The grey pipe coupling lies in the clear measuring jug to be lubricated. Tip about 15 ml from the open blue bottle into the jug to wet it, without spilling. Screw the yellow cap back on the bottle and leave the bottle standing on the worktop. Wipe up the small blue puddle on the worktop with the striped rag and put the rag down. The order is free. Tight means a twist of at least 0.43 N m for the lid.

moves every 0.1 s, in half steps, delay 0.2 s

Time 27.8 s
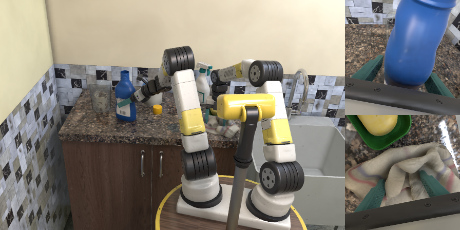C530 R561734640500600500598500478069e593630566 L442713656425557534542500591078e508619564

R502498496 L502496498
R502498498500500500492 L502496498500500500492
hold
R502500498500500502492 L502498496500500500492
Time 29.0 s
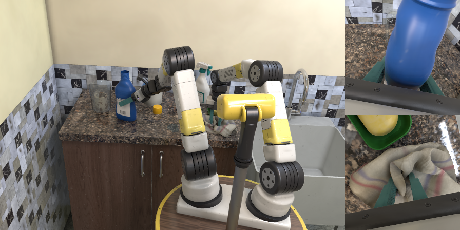C530 R561734640500600500597500478023e593630566 L442712656425557534541500591061e508619564

hold
R502500498500500500493
hold
R502502498500500500497
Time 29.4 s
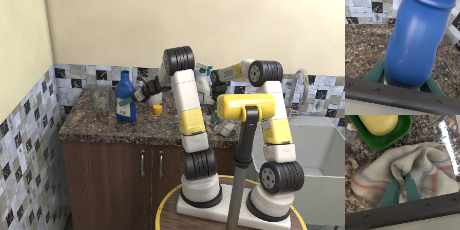C530 R561734640500600500597500478009e592630566 L442712656425557534542500591061e508619564

hold
R502500496500500500497
hold
hold
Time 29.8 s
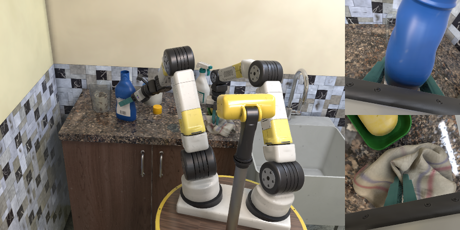C530 R561734640500600500597500478004e592630566 L442712656425557534542500591061e508619564

R502502498
R502502498500500502497
hold
hold
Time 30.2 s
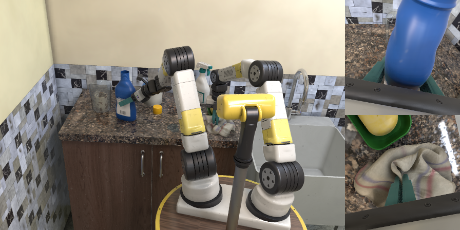C530 R561734640500600500597500478004e592630566 L442712656425557534542500591061e508619564

R498488496500500502500 L498482494
R494468497499500506500 L493464491
R488440495497500512500 L485434483500500502500
R482418496497500516500 L474414476496500504500
